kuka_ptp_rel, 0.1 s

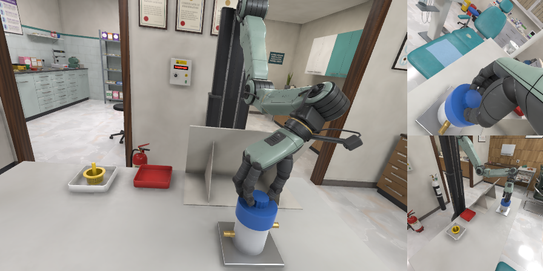R joints -6 30 72 -37 -97 78, 695 -57 163, -1 0 -100, 19 -98 0, 39, tips 20 27 148, 31 85 150, 8 85 149, -14 48 76. Torso joints 837. Base. Camera 1063 -243 445, -93 9 -35, 5 99 10

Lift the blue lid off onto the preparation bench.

PTP_REL {A1 0.90, A2 -2.13, A3 3.45, A4 2.35, A5 3.72, A6 -8.11}
GRIP(24.0)
SET_thumb({thumb_x 0.8, thumb_y 1.0, thumb_z -0.1})
SET_index({index_x -0.2, index_y -1.7, index_z -0.3})
SET_middle({middle_x 0.3, middle_y -1.6, middle_z -0.5})
